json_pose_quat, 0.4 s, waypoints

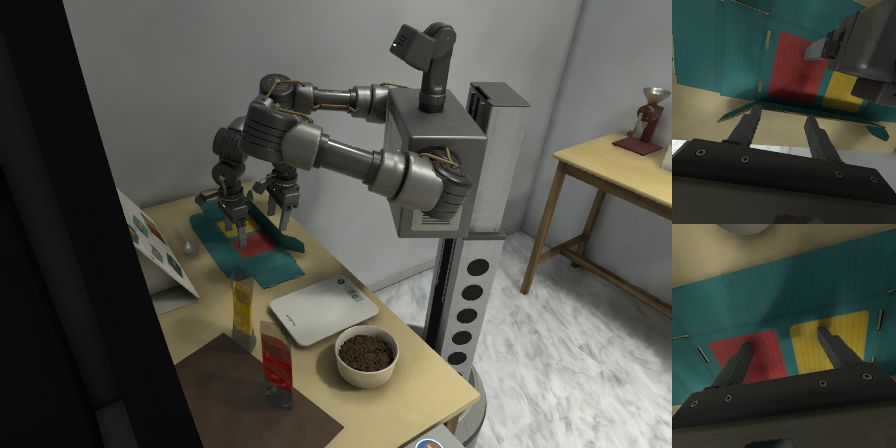R 564 -33 15, 0 0 -100, 51 -86 0, 89. L 439 -5 87, 18 -8 -98, 50 -85 16, 60. Base. Camera 341 1148 808, -5 -84 -54, -100 4 3
{"right": {"position": [0.564, -0.033, 0.015], "rotation": [0.000, -0.965, -0.262, -0.001], "gripper": 0.089}, "left": {"position": [0.439, -0.005, 0.087], "rotation": [0.064, 0.960, 0.263, 0.075], "gripper": 0.060}, "base": [0.000, 0.000, 0.000]}

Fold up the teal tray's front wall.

{"right": {"position": [0.556, -0.041, 0.022], "rotation": [0.000, -0.965, -0.263, -0.009], "gripper": 0.090}, "left": {"position": [0.455, 0.050, 0.114], "rotation": [0.036, 0.963, 0.259, 0.061]}}
